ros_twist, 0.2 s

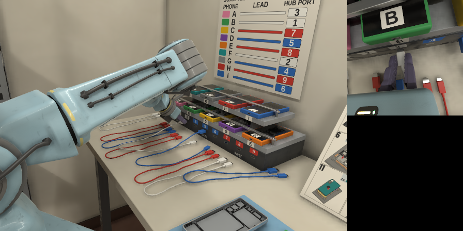R 777 -38 860, 60 -43 -67, -58 -81 0, 15. Base. Camera -95 -330 1213, 88 33 -34, 37 -93 3

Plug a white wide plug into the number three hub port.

twist: {linear: {x: 0.019, y: -0.014, z: 0.001}, angular: {x: 0.00, y: 0.00, z: 0.00}}
gripper: {position: 0.009}
cmd_vel: {linear: {x: 0.000, y: 0.000}, angular: {z: 0.00}}
